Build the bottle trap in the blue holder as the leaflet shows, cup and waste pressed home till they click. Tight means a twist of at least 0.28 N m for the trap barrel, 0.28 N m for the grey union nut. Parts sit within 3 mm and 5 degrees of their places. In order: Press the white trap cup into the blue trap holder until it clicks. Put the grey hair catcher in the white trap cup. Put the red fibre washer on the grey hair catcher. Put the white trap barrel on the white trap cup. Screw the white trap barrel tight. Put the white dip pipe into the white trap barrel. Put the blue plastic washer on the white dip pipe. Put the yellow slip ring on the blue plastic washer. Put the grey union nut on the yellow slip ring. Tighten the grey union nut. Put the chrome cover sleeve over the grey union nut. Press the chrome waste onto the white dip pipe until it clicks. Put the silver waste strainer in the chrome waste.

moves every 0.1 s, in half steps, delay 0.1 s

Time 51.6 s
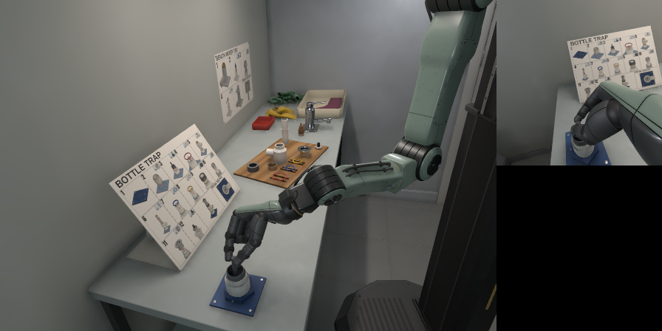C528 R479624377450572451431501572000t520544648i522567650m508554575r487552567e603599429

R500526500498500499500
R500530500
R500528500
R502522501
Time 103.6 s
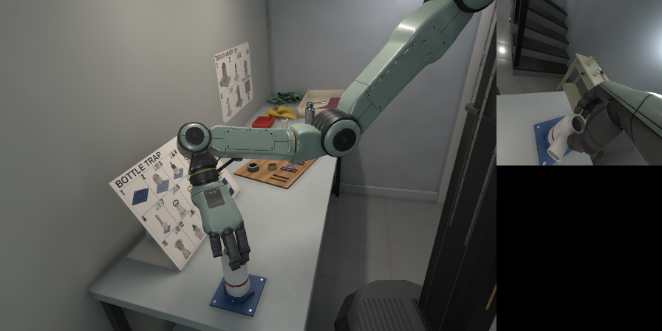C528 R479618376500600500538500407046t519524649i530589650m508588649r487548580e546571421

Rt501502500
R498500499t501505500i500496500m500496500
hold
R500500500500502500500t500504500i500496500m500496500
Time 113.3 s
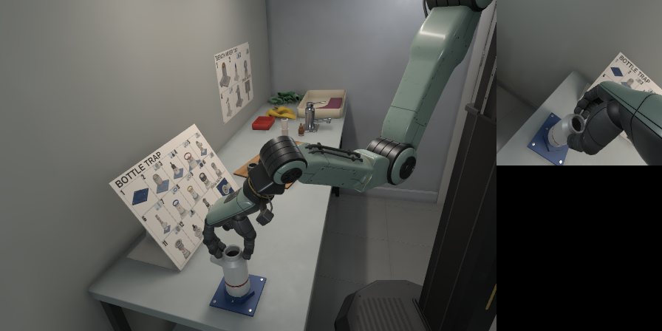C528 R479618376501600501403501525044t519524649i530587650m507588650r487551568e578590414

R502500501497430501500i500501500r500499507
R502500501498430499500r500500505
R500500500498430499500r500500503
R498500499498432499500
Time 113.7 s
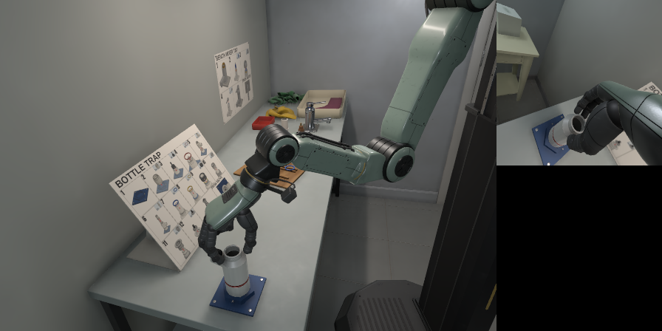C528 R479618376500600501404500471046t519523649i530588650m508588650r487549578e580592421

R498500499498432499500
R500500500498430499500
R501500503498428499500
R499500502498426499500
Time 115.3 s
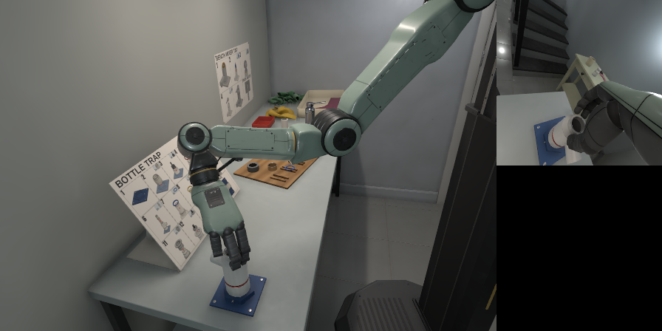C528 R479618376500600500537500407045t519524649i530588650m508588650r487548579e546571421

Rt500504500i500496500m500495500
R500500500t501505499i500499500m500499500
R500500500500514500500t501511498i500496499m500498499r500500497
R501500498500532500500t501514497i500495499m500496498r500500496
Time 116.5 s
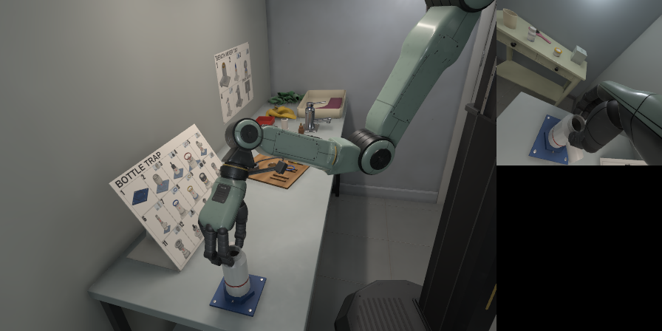C528 R479618376500600500441500419034t518529649i530582650m508583649r487549571e571589425

R501502498502570501500t503507499i500498500m500498500
R500502500500570500500i499497499r500501500
R501502498500570500500
R501502498502570501500t502506499
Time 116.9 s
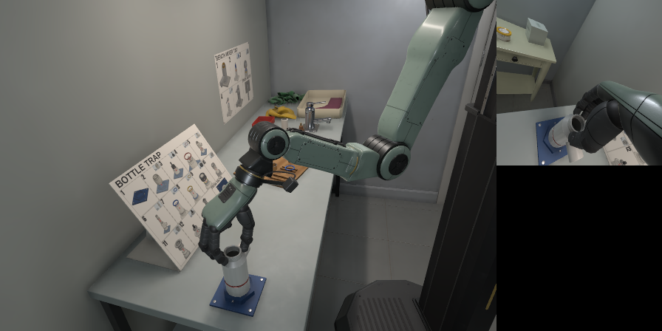C528 R479618377500600499408500461035t519529649i531583650m508583649r487550569e579592423

R501502498502570501500
R501502498502572501500
R498502499503574499500t502508498m500497499
R498502499503576499500r500501499
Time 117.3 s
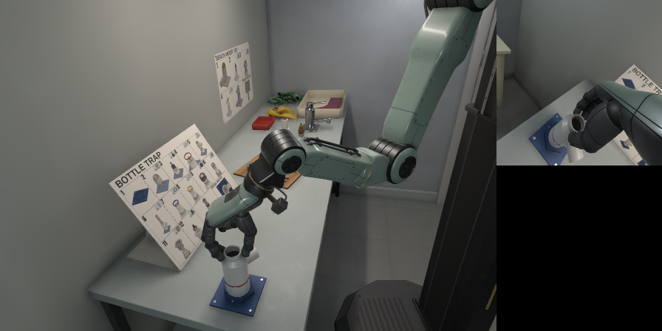C528 R479618376499600499401500514035t519529649i530583650m508583649r487551569e580591417

R501500498503578499500
R500500500501582498500t502511498i500496499m500496499
R498500499501578498500t502513498i499494499m500494499
R500500500503550499500r500500499
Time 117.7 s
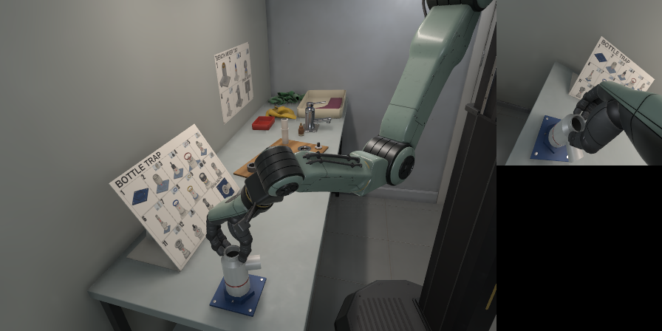C528 R479619376500600499426500568035t519529648i531582650m508583649r487552568e572585407

R500500500503520499500
Rt503511498i500496499m500495499
Rt503509498m500496499
Rt502506499i500497499m500498499
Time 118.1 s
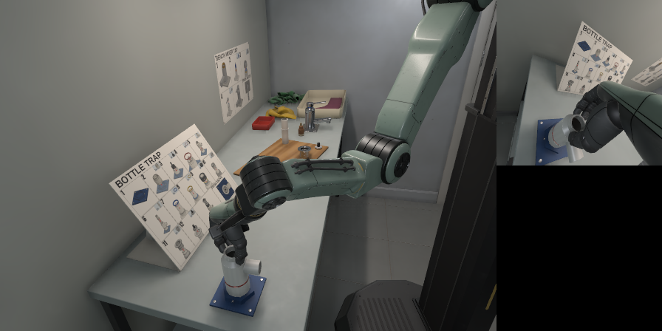C528 R479619376500600500444499583034t519529649i531582650m508583650r487552567e568581402

Rt500503500i499499500m500499500
R500500500498498499500t499500500i499500500m500501500
R500500500500486500500i500501500
R500500500500470500500t500499500m500501500
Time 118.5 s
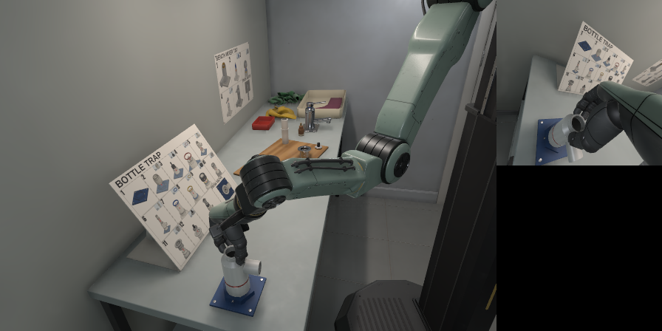C528 R479619376500600500442500581036t519528649i530583650m508584650r487552567e568581402

R500500500500448500500i500501500m500502500
R501500503500428500500t500497500i500503500m500503500
R501500503500422500500t500495499i500504500m500504500r500499503
R502500501497422501500t500496500r500497507
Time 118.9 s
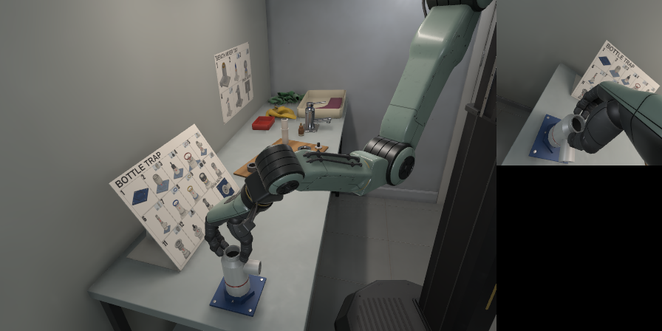C528 R479619376501600501413500549041t519526649i531586650m508587650r487552567e574587409

R500500500497424501500i500502500m500501500r500497508
R500500500497428501500t501500500r500499507
R500500500498430499500r500500505
R500500500498430499500
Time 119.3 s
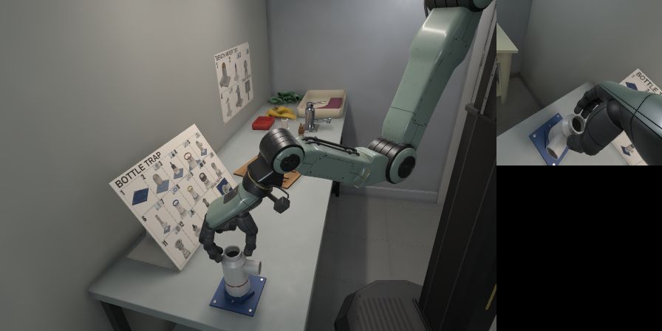C528 R479619376500600501400500494046t519523649i531588650m508589650r487549577e580592418

R500500500497430501500r500500502
R499500502497432501500
R499500502498432499500
R498500499498430499500
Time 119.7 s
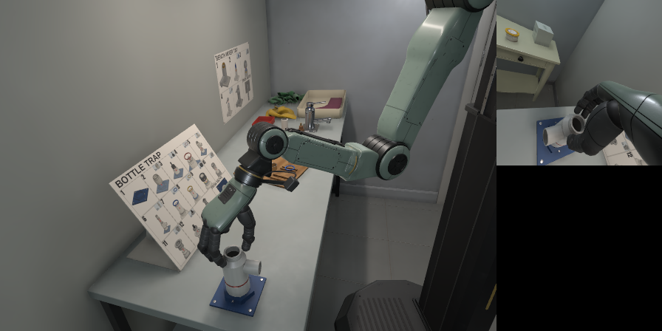C528 R479619376500600501417500444046t519523649i531588650m508589650r487549579e579592423

R498500499498428499500
R500498500499426497500
R500498500501426498500
R500500500500422500500
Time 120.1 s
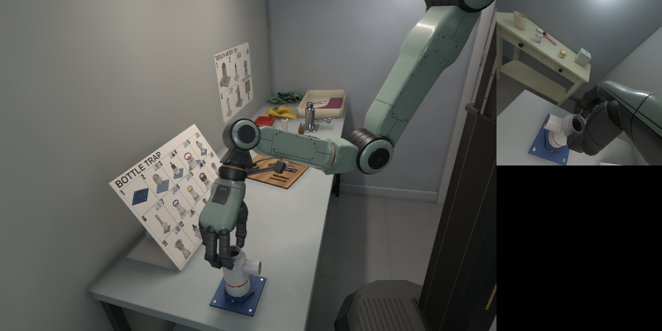C528 R479619376500600501459500409046t519523649i531588650m508589650r487549579e569588425

R500500500499418497500
R500498500499418497500
R500498500499418497500
R500498500501442498500
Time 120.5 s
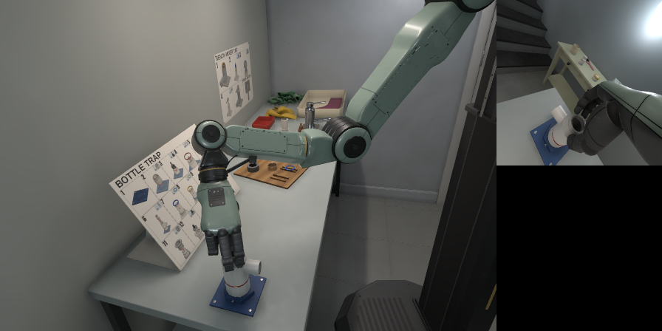C528 R479619376499600500520500402046t520523649i531588650m508589650r487549579e553578424

hold
R503498499501496498500
hold
hold
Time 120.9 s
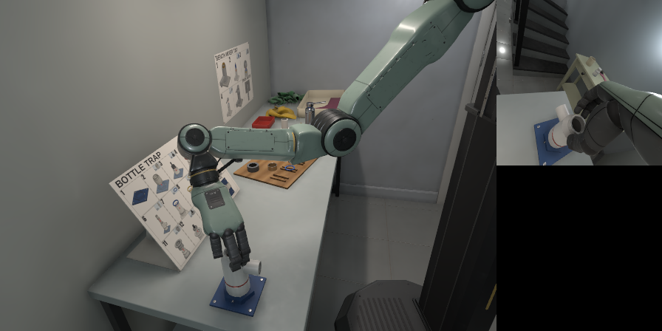C528 R479619376500600500538500407046t520523649i531588650m508589650r487549579e546571421

Rt500504500i500496500m500496500
Rt500505500i500495500m500495500
Ri500495500m500495500
Rt500501500i500499500m499500500
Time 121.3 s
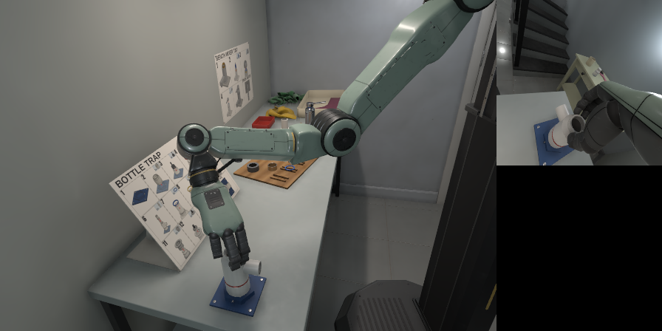C528 R479619376500600500538500407039t520526649i531584650m508584650r487549579e546571421

R500500500500512500500t500507498i500498499m500498499r500500499
R500500500500528500500t501516497i499494499m500494498r500500496
R502500501500550500500t502520495i499492498m500492497
R502500501500572500500r500500496
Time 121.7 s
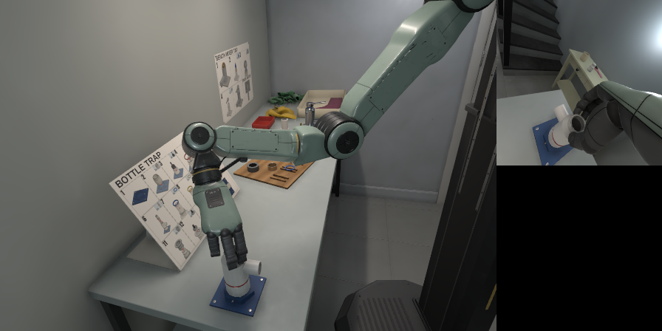C528 R479619376500600500523500403035t519529648i531582650m508583649r487549577e548573422

R503500499499582502500t503519496i499491498m500491498r500500497
R501500498501582503500t503517496i499492498r500500497
R501500498502580501500t503516497r500501497
R501500498500576500500t503514497i499494499m500493498r500501497
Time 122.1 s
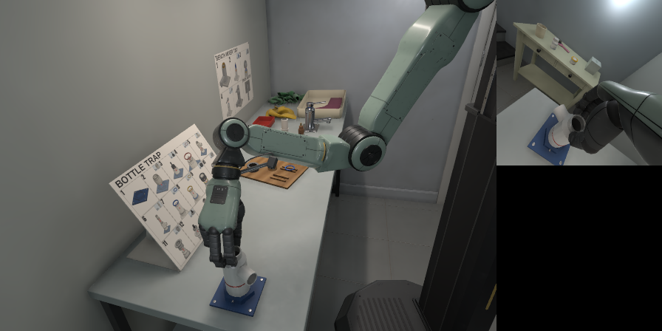C528 R479619376500600500463500407034t518529648i531582649m508583649r487549573e564585425

R501500498500572500500t503513497m499494498r500501497
R501500498502572501500t503512498i499496499r500501497
R501500498502570501500t503510498m500495499
R501500498502570501500t503509498i500496499m500496499r500501498
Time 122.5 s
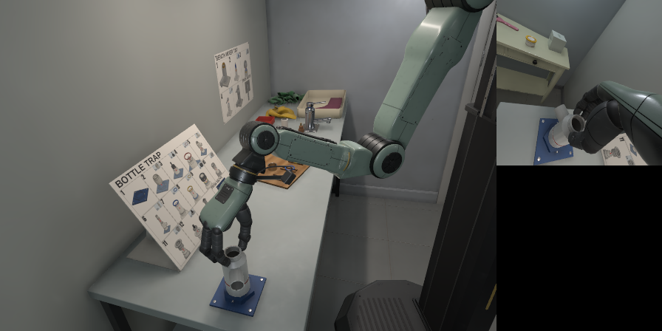C528 R479619376500600500419500441034t519529648i530582650m508583649r487550569e576591424

R501500498502570501500
R501500498502568501500
R501500498502570501500
R501500498502572501500
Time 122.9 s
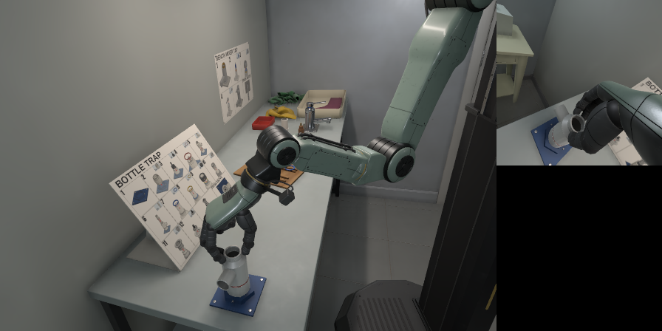C528 R479619376500600499400500491035t519529648i531582650m508583649r487551567e581592420

R501500498503572499500
R501500498501576498500t502510498
R501500498501578498500
R501500498503580499500i499495499
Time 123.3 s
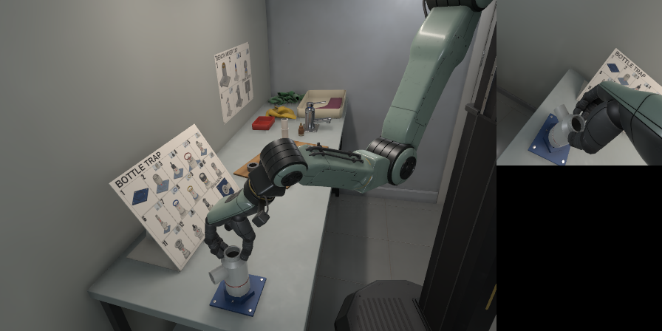C528 R479619376500600499411500546035t519529648i531582650m508583649r487551567e578590413

R501500498503580499500t502511498m500495498
R501500498503558499500
hold
R500498500501504498500
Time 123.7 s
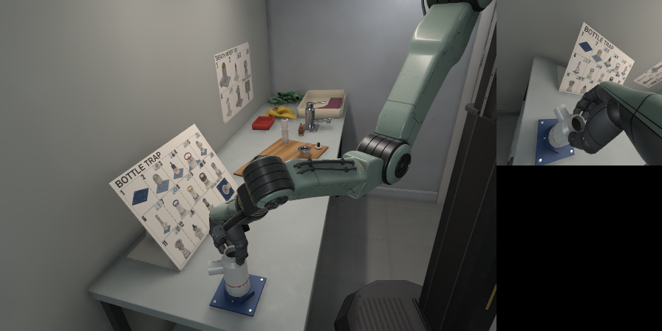C528 R479619376499600500443499582034t519529648i531582650m508583649r487551567e569582403

hold
Rt502509498i499495499m500495499
Rt501504500i500498500m500498500
R500500500t499500500i500501500m500501500
R500500500500490500500t500499500
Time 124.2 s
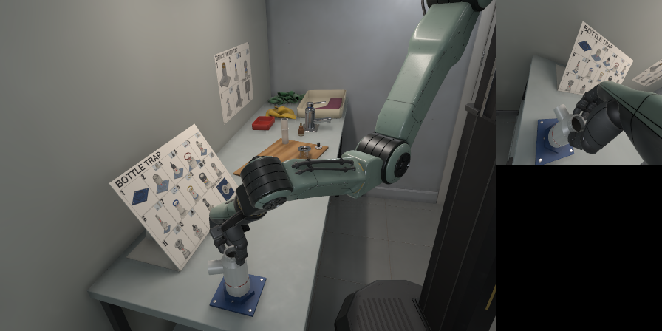C528 R479619376500600500443500582035t519528649i531583650m508583649r487551567e568582402

R500500500500472500500i500501500m500501500
R500500500498450499500t500499500i500501500m500501500
R500500500498432499500t500498500i500502500m500502500
R501500503500424500500t500497500i500503500m500504500
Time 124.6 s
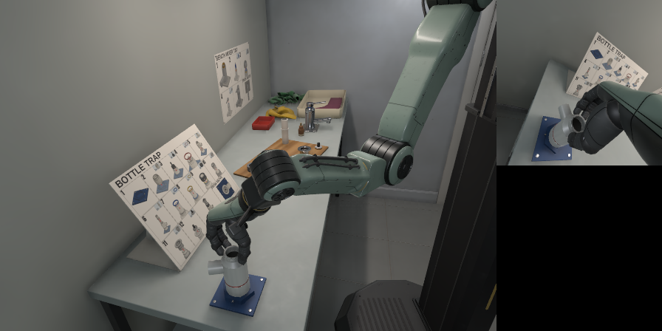C528 R479619376500600500422500563038t519527648i531584650m508585649r487551567e572585406

R501500503500422500500i500503500m500503500r500499502
R500500500499424502500r500499506
R500500500497428501500i500502500r500497508
R502502501498430499500t501499500m500501500r500498508
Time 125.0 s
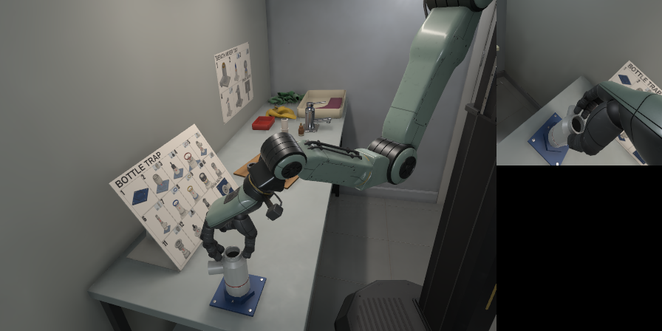C528 R479619376500600501400500509044t519525648i531588650m508588649r487550571e579591416

R501502503498430499500r500499506
R499500502498430499500
R500500500498432499500r500500502
R498500499498430499500
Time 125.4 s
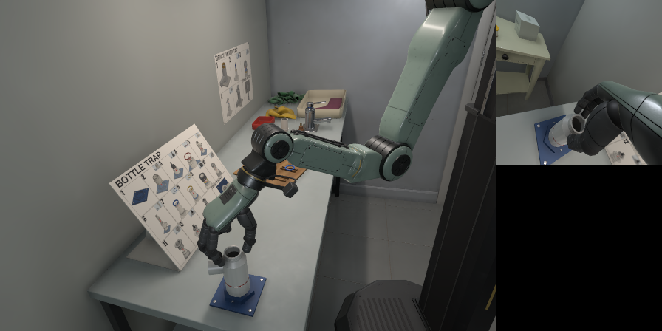C528 R479619376500600501410501457046t520524648i531589650m508589649r487548579e580592422

R500500500498428499500
R500500500498428499500
R500500500498426499500
R499500502499424497500
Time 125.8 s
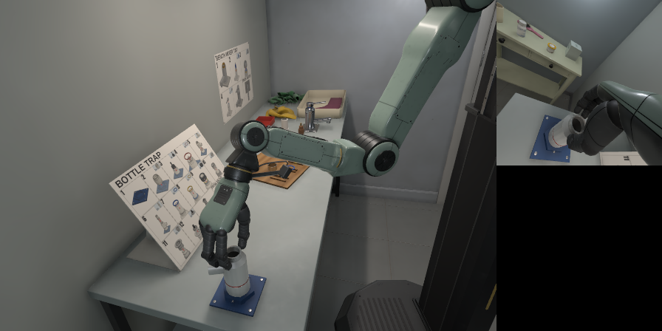C528 R479619376499600501446500416046t520524648i531589650m508589649r487548579e572589425

R499500502499422497500
R500498500499418497500
R500498500501416498500
R500498500501418498500
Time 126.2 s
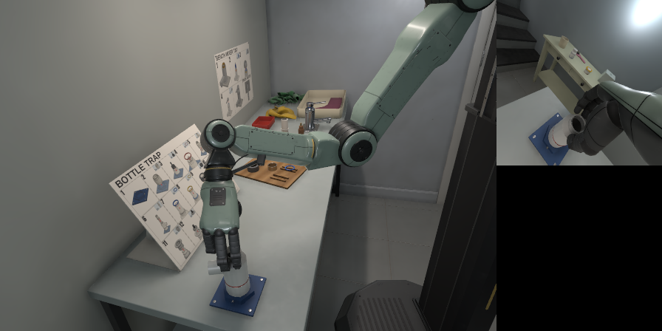C528 R479619376499600500504500400046t520524648i531589650m508589649r487548580e558581424

R500498500501424498500
R500498500499452497500
hold
R502498501500498500500
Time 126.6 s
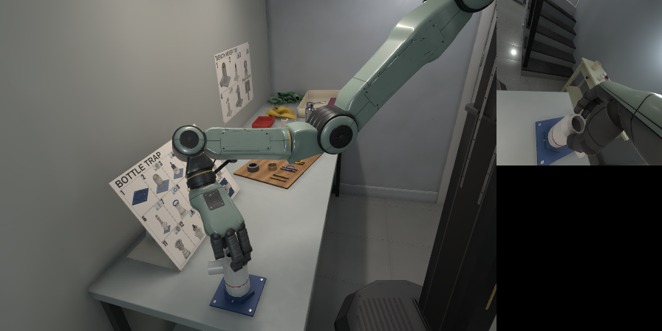C528 R479619376500600500547500412046t520524648i531589650m508589649r487548580e544569420

hold
Rt500501500i500499500
Rt500504500i500495500m500496500
hold
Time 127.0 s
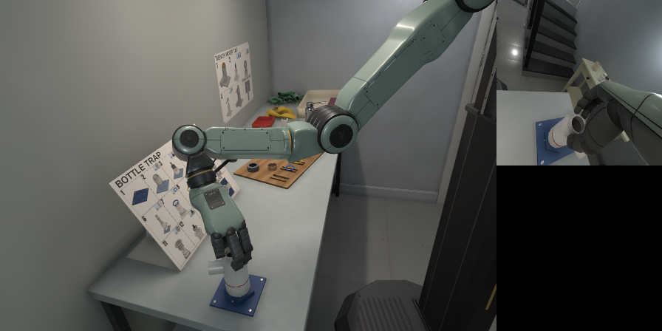C528 R479619376500600500547500412045t520524648i531588650m508589649r487548580e544568420

Rt500504500i500495500m500496500
R500500500500502500500t500499500i500495500m500496500
R500500500500514500500i500495500m500496500
R500500500500530500500i499500500m500496500
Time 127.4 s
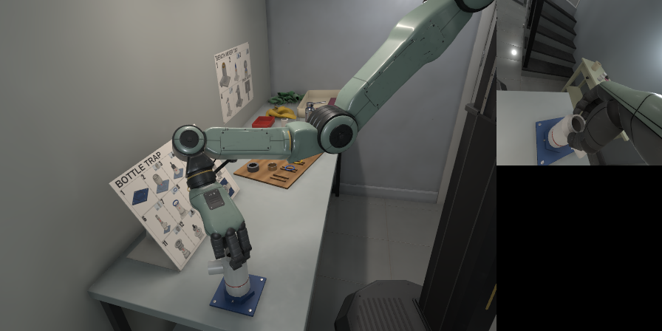C528 R479619376500600500545500411037t520526649i531582650m508583649r487548580e544568420

R500500500500554500500i499499500m500501500
R499500502500572500500t501512498i499493498m500496498r500500499
R501500503500580500500t502526494i499486496m500490496r500500497
R502502501500582500500t503535489i498482494m499484494r500500496
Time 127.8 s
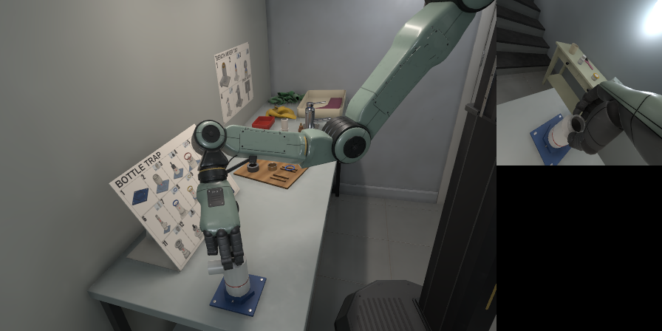C528 R479619376500600500502500400034t519528648i531580650m508582649r487548579e553578424

R500502500500580500500t504533490m499483494r500500496
R500502500502578501500t505533489i497482495m499482494r500500497
R500502500502576501500r500500497
R500502500502572501500t506533489r500501497
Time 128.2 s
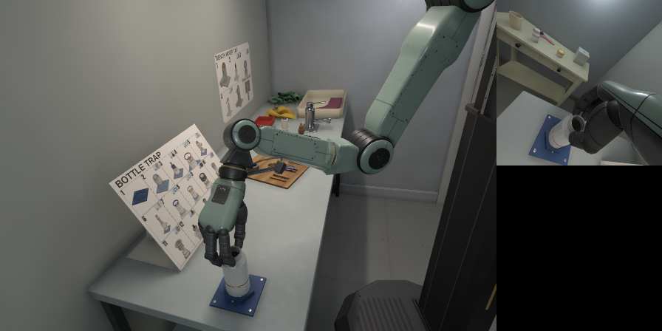C528 R479619376500600500444500417032t518529648i531579650m507581649r487548574e569588425

R500502500502570501500
R500502500502570501500r500501497
R502502501502570501500
R502502501501570498500i497481494r500501497
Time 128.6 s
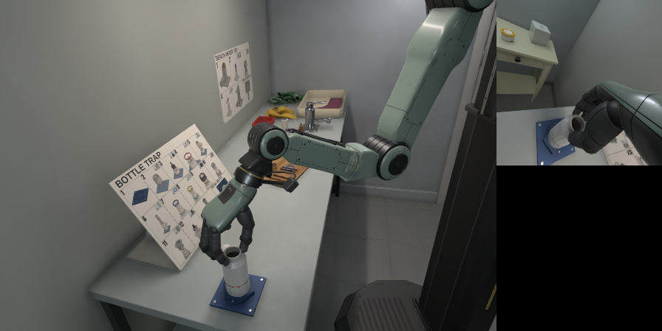C528 R479619376499600500409499458032t519529648i531580650m507581649r487549570e579592423

R500502500501568498500
R500502500503568499500
R502502501503570499500r500502499
R500502500501574498500
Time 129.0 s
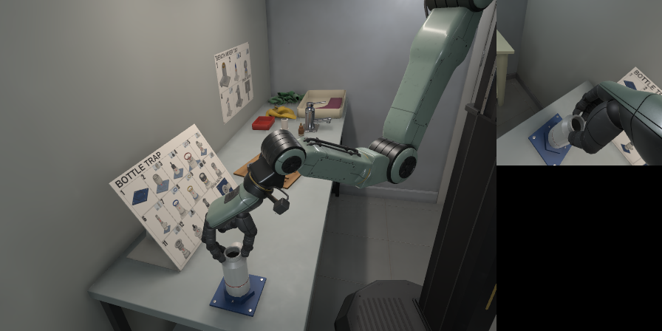C528 R479619376499600500401499510032t519530648i531579650m507581649r487550568e581592418

R500502500501572498500
R502502501501546498500
R503502503501518496500t512533489i497483494
hold
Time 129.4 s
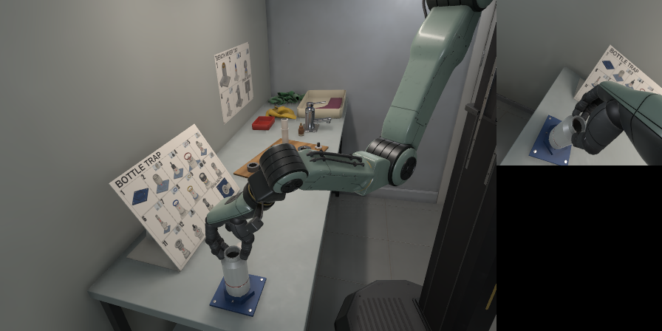C528 R479619376498600500413498549030t512530648i532578650m508582649r487552567e577589411

R503500503499502497500t516533489
R503500503499504497500
R503502503499522497500
R503502503499538497500t516534489i496483494m499482493
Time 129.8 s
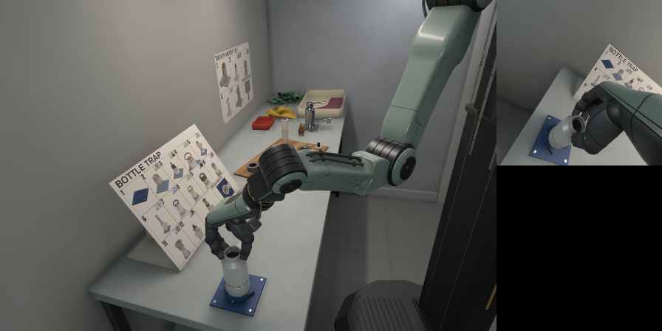C528 R479619376499600500414499552030t513530648i532577650m508582649r487552567e576588410

R503502503499530497500
R503502503499514497500t519534489i495483494
R503502503
hold
